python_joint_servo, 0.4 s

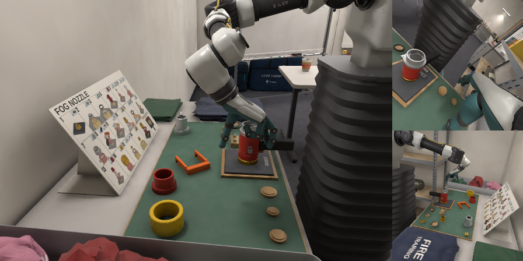R joints -10 78 100 113 -83 -96, 298 -439 180, 1 -1 -100, -18 98 -1, 96, tips 15 -12 123, 24 104 124, 6 106 125, -10 40 66, -21 39 59. Torso joints 447. Base. Camera 903 -489 490, -90 -11 -42, -11 99 -2
arm.servo_j([-0.181, 1.358, 1.743, 1.969, -1.455, -1.667])
arm.gripper.move(0.096)
arm.move_thumb(0.015, -0.012, 0.123)
arm.move_index(0.024, 0.104, 0.124)
arm.move_middle(0.006, 0.106, 0.125)
arm.move_ring(-0.010, 0.040, 0.066)
arm.move_little(-0.021, 0.039, 0.059)
torso.move(0.447)
base.move(0.000, 0.000, 0.000)

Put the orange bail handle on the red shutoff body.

arm.servo_j([-0.387, 1.431, 1.550, 2.039, -1.448, -2.074])
arm.move_index(0.024, 0.105, 0.124)
arm.move_ring(-0.010, 0.041, 0.066)
base.move(0.000, 0.000, 0.001)
